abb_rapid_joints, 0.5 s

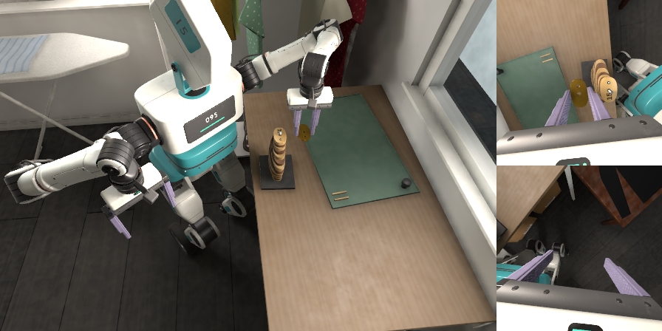R joints 153 66 -113 109 -55 115 -135, 320 -339 1092, 0 0 -100, 0 -100 0, 128. L joints 131 51 -97 111 -57 104 24, 361 220 1052, 1 0 -100, -62 -79 -1, 41. Torso joints 264. Base. Camera 807 -398 1866, -46 38 -80, 66 75 -2
T_ROB_R: MoveAbsJ [152.6,66.2,-112.7,108.5,-54.7,115.4,-134.6], vmax, fine, tool0;
T_ROB_R: g_MoveTo 128.0;
T_ROB_L: MoveAbsJ [131.5,50.6,-97.2,110.6,-56.8,103.7,24.2], vmax, fine, tool0;
T_ROB_L: g_MoveTo 41.2;
Set_torso [264.3];
Set_base [0.0,0.0,0.0];

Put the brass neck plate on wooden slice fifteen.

T_ROB_R: MoveAbsJ [152.6,66.3,-112.7,108.7,-54.7,115.3,-134.5], vmax, fine, tool0;
T_ROB_L: MoveAbsJ [134.1,50.3,-94.8,114.1,-51.9,104.6,28.1], vmax, fine, tool0;
T_ROB_L: g_MoveTo 27.9;
Set_torso [265.4];
